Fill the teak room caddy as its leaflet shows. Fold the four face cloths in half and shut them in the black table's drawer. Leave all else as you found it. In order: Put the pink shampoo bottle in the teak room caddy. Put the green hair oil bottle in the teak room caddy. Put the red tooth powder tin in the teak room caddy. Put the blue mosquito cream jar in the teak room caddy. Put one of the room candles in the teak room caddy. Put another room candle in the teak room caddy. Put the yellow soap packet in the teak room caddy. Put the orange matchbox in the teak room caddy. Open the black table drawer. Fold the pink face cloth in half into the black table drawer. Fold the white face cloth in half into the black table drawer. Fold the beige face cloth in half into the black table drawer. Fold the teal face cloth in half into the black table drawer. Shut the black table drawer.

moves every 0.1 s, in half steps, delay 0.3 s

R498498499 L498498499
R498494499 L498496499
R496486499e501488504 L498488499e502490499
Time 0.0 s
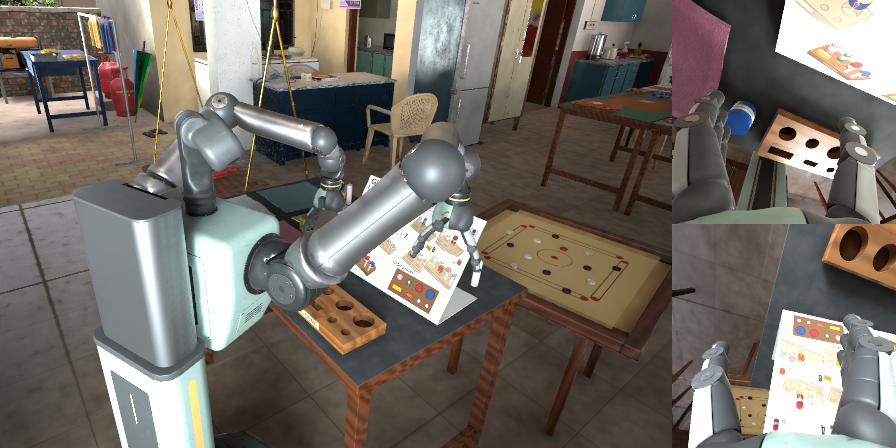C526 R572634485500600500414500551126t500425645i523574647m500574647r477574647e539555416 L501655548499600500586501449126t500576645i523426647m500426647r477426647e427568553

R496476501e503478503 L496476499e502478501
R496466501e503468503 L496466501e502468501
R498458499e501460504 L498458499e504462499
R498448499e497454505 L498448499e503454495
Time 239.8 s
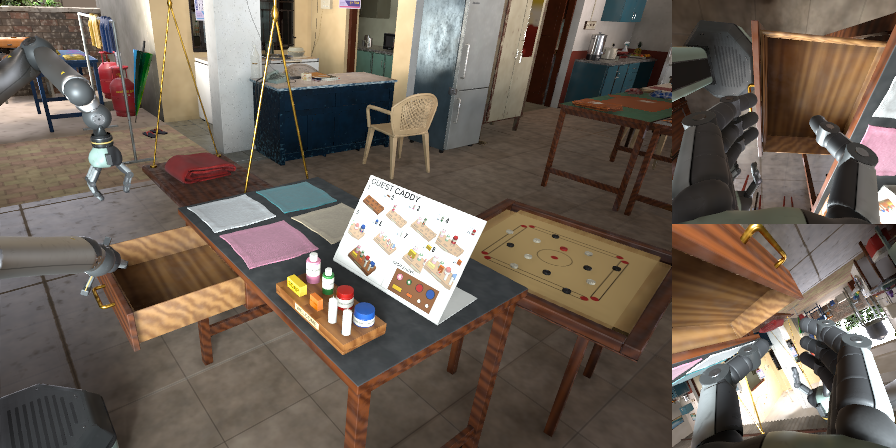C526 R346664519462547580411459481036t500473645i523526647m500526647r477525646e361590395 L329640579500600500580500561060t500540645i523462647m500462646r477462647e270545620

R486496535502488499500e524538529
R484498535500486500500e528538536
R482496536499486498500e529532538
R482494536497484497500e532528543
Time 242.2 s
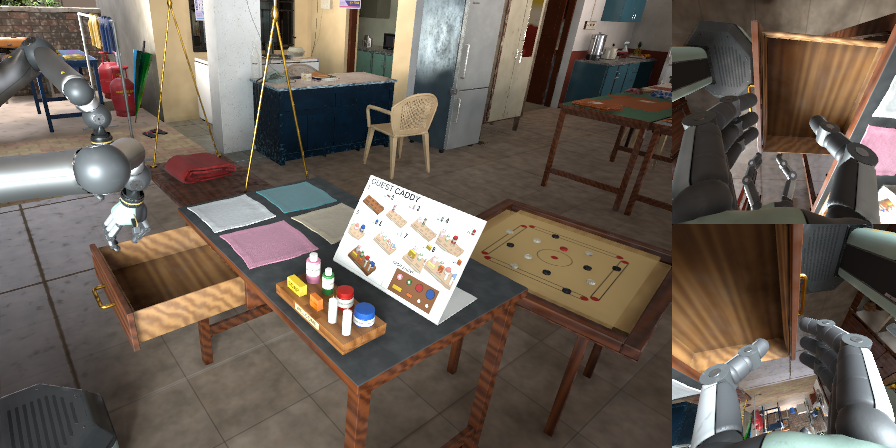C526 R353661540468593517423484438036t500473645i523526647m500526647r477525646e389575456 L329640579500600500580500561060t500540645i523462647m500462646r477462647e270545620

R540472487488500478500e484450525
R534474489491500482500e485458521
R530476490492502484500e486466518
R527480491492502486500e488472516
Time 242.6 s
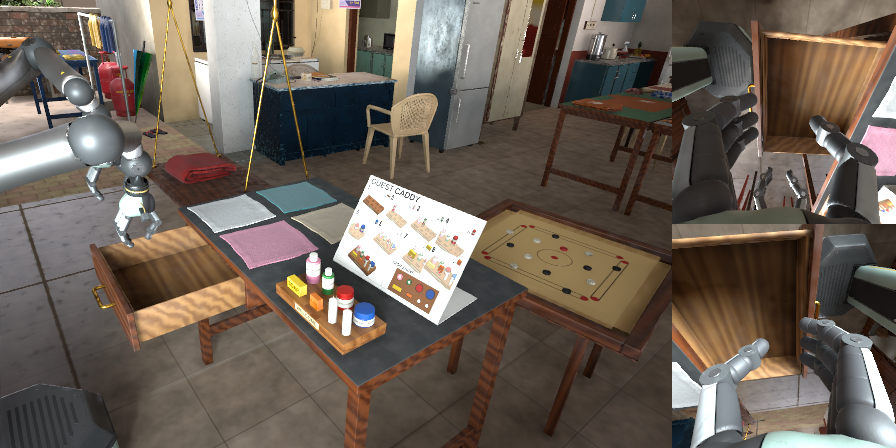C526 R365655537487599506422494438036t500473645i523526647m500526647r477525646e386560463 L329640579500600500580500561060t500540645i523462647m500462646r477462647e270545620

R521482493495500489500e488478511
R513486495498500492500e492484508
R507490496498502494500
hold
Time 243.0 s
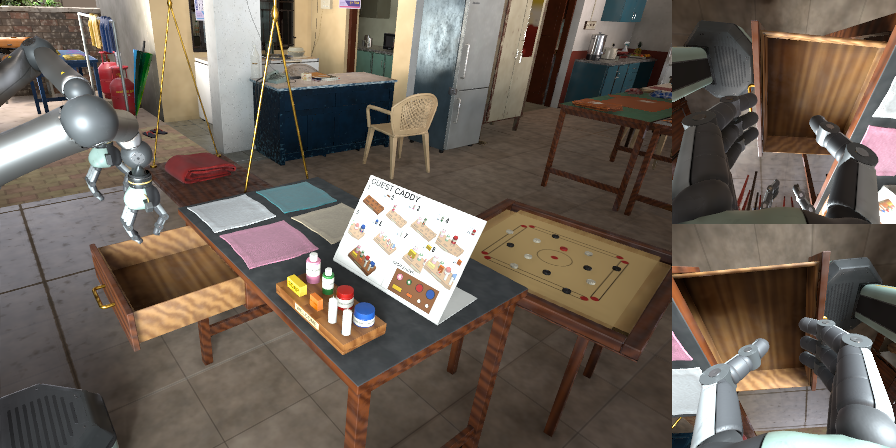C526 R371652535497600501421498439036t500473645i523526647m500526647r477525646e383554465 L329640579500600500580500561060t500540645i523462647m500462646r477462647e270545620

hold
hold
R498492499 L498492499
R498480499e501482504 L498480499e502484499
R498462499e502466506 L498464499e504466499
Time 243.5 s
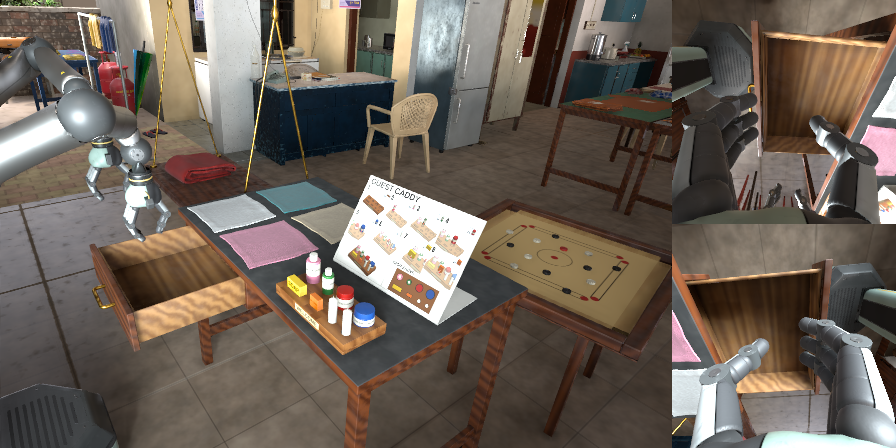C526 R373650535500600500420500439036t500473645i523526647m500526647r477525646e382552465 L329640579500600500580500561060t500540645i523462647m500462646r477462647e270545620

R498450501e499456504 L498450499e502456499
R498448499e499456502 L496448499e499456498
R498452499e499458504 L498452501e502458499
R498454501e501458504 L498454501e504458499
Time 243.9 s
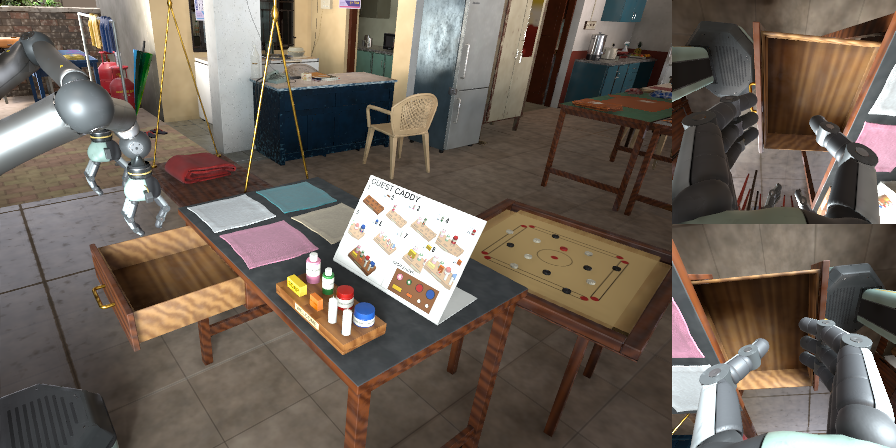C526 R373643535500600500420500439036t500473645i523526647m500526647r477525646e382545465 L329633579500600500580500561060t500540645i523462647m500462646r477462647e270538620

R498458501e500460506 L498456499e504458499
R498464499e502462506 L498464499e506462498
R498478499e502474508 L498478499e509474502
hold
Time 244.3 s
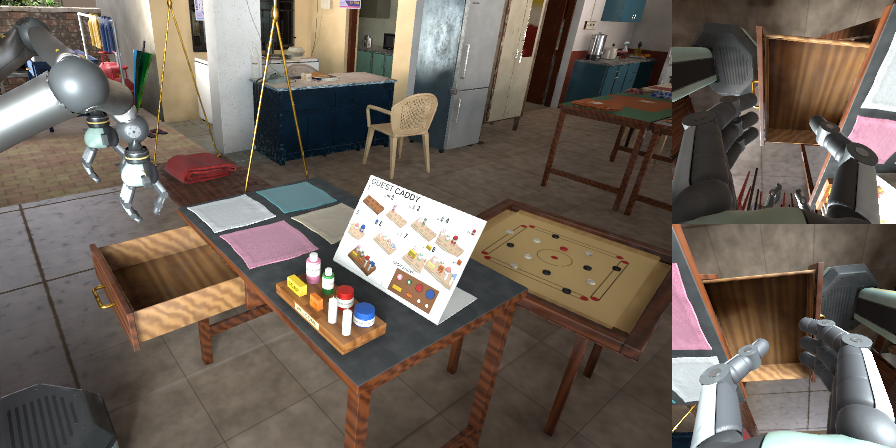C526 R373634535500600500420500439036t500473645i523526647m500526647r477525646e382538465 L329624579500600500580500561060t500540645i523462647m500462646r477462647e270531620

hold
hold
hold
hold
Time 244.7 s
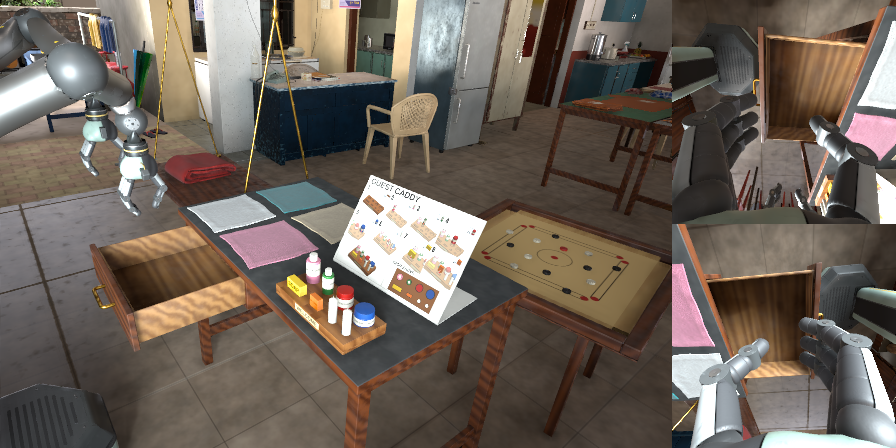C526 R373631535500600500420500439036t500473645i523526647m500526647r477525646e382532465 L329620579500600500580500561060t500540645i523462647m500462646r477462647e271525620

B502498500
B510493500
L500500500 B521485501
B531478501
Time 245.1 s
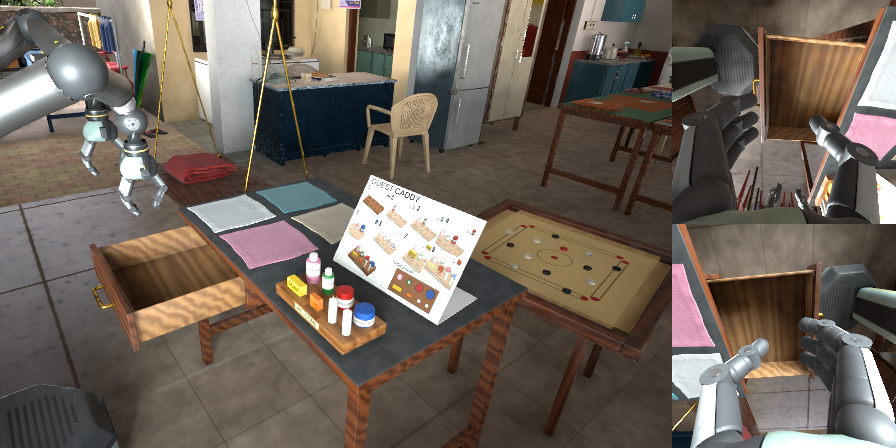C526 R373630535500600500420500439036t500473645i523526647m500526647r477525646e382532465 L329620579500600500580500561060t500540645i523462647m500462646r477462647e270525620

B538472501
B545468501
B548466501
B549465501
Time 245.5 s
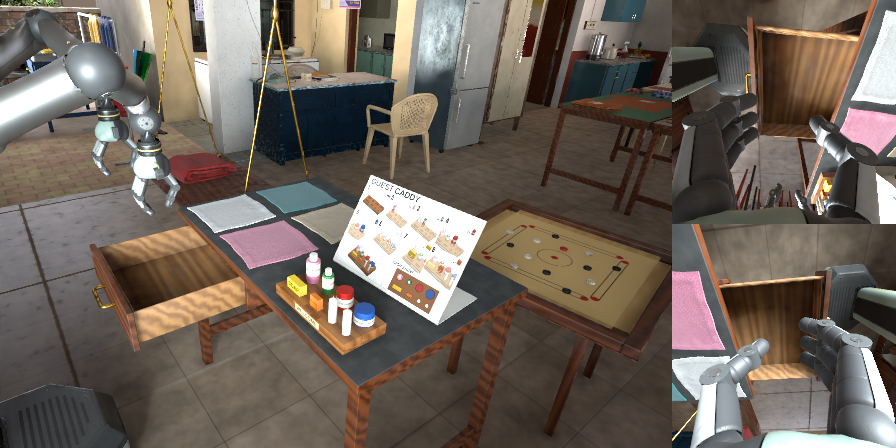C526 R384630536500600500421500439036t500473645i523526647m500526647r477525646e392532466 L340620580501600500579499561060t500540645i523462647m500462646r477462647e280525621

B546467501
L493496498500500500500 B542470501
B534475501
B525481500
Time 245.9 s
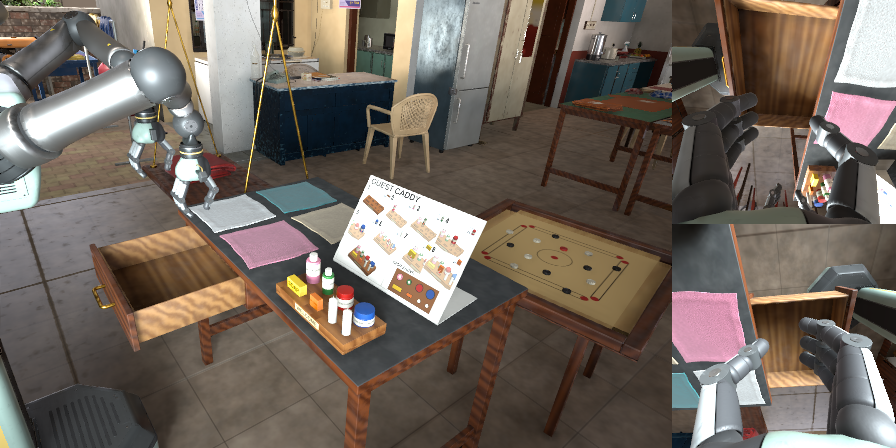C526 R411631536500600500421500439036t500473645i523526647m500526647r477525646e417532467 L367621581500600500579500561060t500540645i523462647m500462646r477462647e305525621

B516488500
hold
hold
hold
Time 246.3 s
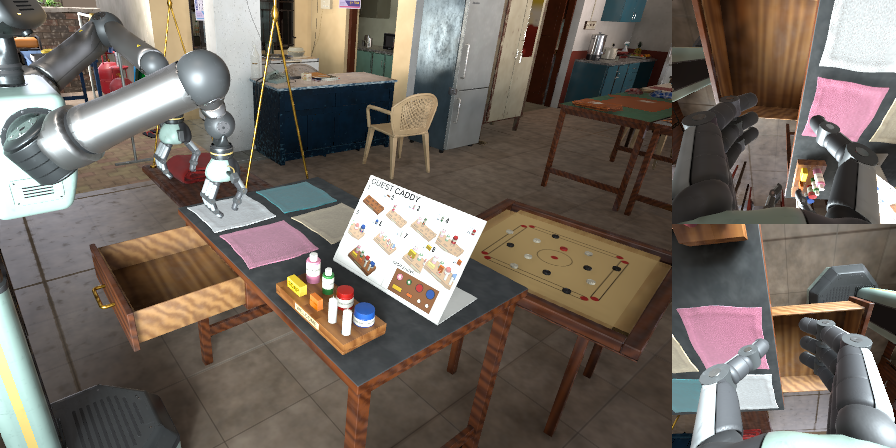C526 R429631537500600500421500439036t500473645i523526647m500526647r477525646e437532467 L384621581500600500579500561060t500540645i523462647m500462646r477462647e324525622

hold
hold
hold
hold
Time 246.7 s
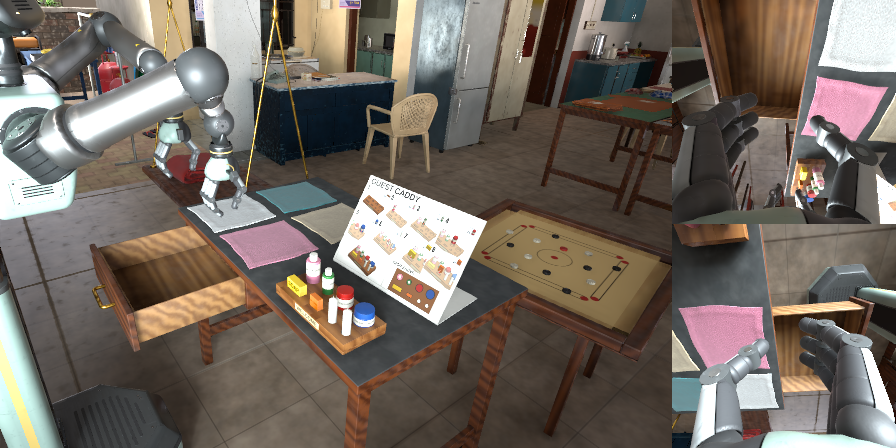C526 R427630537500600500421500439036t500473645i523526647m500526647r477525646e438532468 L383620581501600500579500561060t500540645i523462647m500462646r477462647e325525622

hold
hold
hold
R510506516t500497500i500502500m500502500r500503500 L521508509t500498500i500502500m500502500r500502500
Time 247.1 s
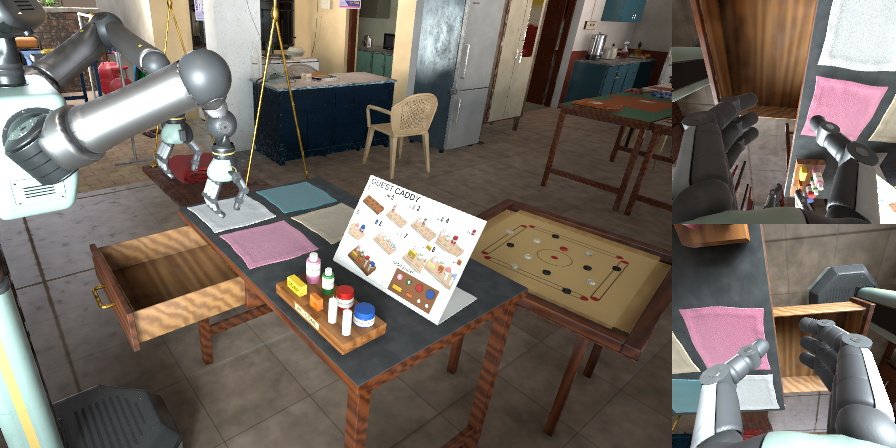C526 R429631537500600500421500439036t500473645i523526647m500526647r477525646e438532468 L385620581500600500579500561060t500540645i523462647m500462646r477462647e326525622

R525514533t500495500i500505500m500504500r500505500 L547518521t500495500i500505500m500505500r500505500
R537524546500502500500 L566528530500502500500
R543528555 L573534535t500495500i500505500m500505500r500505500
R543532555500502500500 L573540535500502500500t500499500i500501500m500500501r500501500
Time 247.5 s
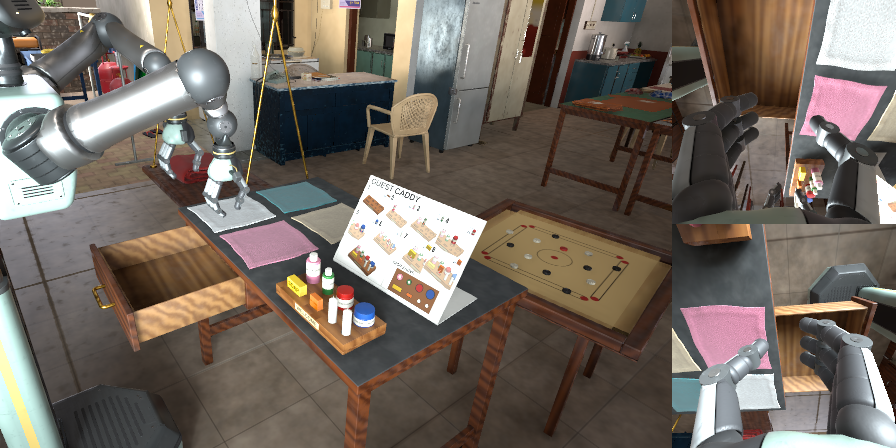C526 R430631539500600500421500439038t500472645i523527647m500527647r477527646e439532469 L387622582500600500579500561059t500539645i523462647m500463646r477462647e327526621

R540534550 L571542533t500496499i500502500m500502500r500502500
R535536547501502498500 L566544530501502498500t500498500e551530474
R534538545501502498500 L561548529501502498500i500501500m500501500
R533542541499502498500 L557550529t500495500i500503500m500503500r500503500
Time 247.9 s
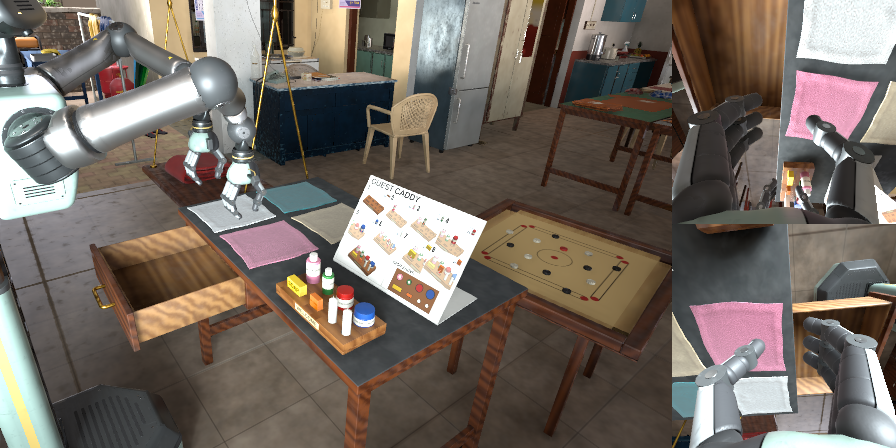C526 R441639552499600500420499440044t500468645i523531647m500530647r477530646e439538483 L406631591499600499580501560050t500535645i523467647m500467647r477467647e340533617

R531544539500502500500 L555554527502502499500t500499500i500501500m500501500r500501500
R528546536502502499500 L550556526t500496499i500503499m500503499r500503499
R527546532501502498500e488534549 L545556523499502498500t500501500i500501500m500501500r500501500
R524546527 L539558521499502498500t500501500
